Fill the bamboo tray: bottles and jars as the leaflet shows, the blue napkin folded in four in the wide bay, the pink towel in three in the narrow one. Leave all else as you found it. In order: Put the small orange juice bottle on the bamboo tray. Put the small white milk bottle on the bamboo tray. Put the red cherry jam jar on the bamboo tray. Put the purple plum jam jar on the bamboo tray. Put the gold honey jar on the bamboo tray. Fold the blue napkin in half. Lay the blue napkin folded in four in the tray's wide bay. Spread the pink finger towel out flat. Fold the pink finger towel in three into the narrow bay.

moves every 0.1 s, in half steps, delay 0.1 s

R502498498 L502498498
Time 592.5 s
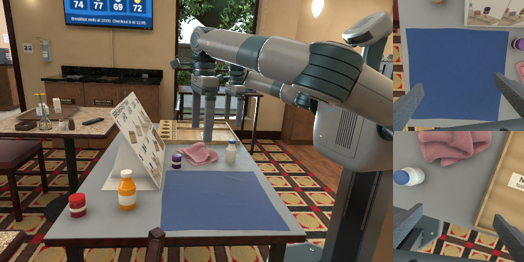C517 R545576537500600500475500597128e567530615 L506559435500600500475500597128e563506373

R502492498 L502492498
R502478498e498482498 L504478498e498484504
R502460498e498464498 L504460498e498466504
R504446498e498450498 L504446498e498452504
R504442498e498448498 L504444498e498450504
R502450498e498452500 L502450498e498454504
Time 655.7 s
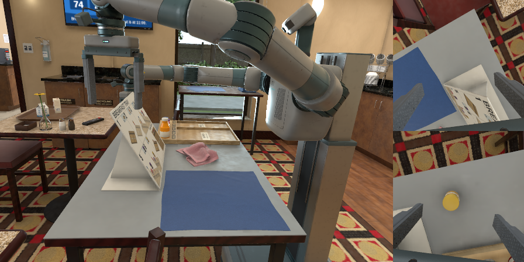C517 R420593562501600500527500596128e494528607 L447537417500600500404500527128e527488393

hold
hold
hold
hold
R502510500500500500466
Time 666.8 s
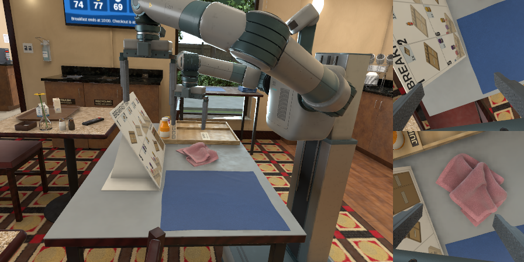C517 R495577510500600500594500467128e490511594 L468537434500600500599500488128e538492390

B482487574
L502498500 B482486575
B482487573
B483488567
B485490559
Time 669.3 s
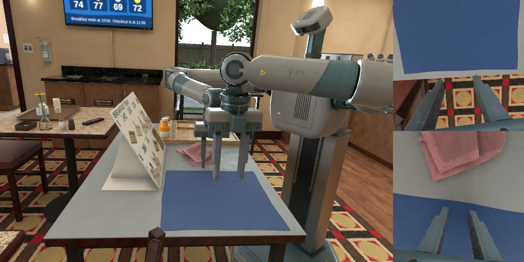C517 R517607474500600500600500507036e478530549 L524578395500600500599500516051e607513376

R500518500 L494620506500512500500e488560501
L494610506500512500497
L498590504
L500572502500504502500
L500550502
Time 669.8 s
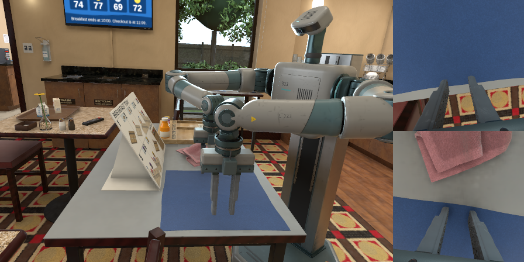C517 R517611474500600500600500507036e479533549 L522601396500600500600500508036e604526376

L500536500
L500520502
R502500502500500500490 L502510500500500500464
R502502502500500500490
R502504502500500500490 L502502500
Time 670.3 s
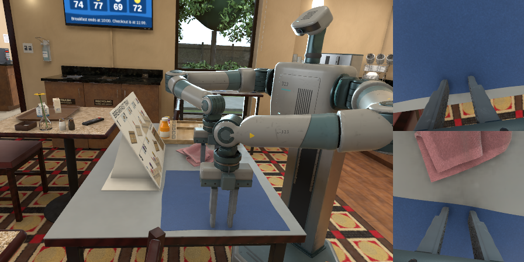C517 R517611474500600500600500507036e479533549 L522611396500600500600500507035e604531376

R502502502500500500490
R500502502500500500490
R500500502500500500492 L500500502
R500498502500500500493 L502498502
R500488502 L502488500
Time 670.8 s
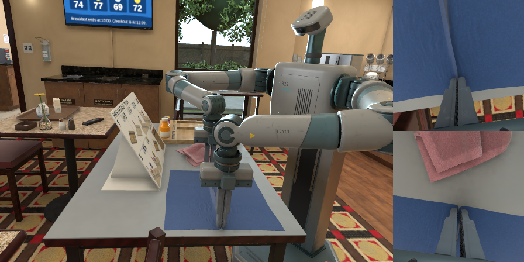C517 R517611474500600500600500507006e479533549 L522611396500600500600500506002e604531376

R502472502500500500495 L502472500
R502448502 L500446500
R502426502e500452502 L502424502e498460502
R500402502 L502400504e500446502
R500384502 L502384502e500438504
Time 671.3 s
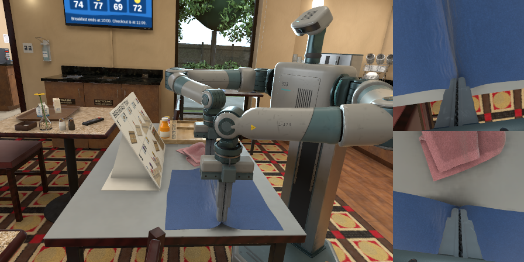C517 R517606474500600500600500507002e478529549 L522606396500600500600500507002e605527375

R496374502 L498374502e495438508
R490372501 L490372501e483440515
R470376498 L470376500e466440526
R450386496 L452384498
R432404497 L434402497
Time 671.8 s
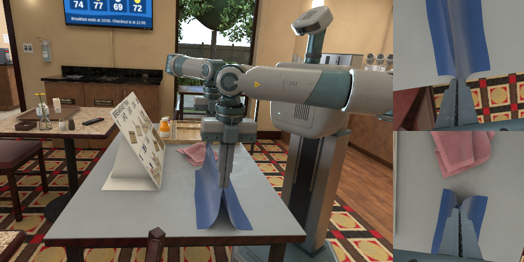C517 R515579474500600500600500507002e479513551 L520579396499600500600501507002e604514377

R424424496 L426424496
R436448497 L436448497
R454466499 L454466499
R476482500 L478482498
hold
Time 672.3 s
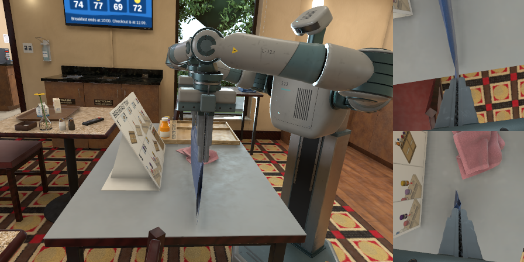C517 R502564473501600500600499507002e480506554 L507564395500600501600500506002e591506386

hold
hold
hold
hold
hold
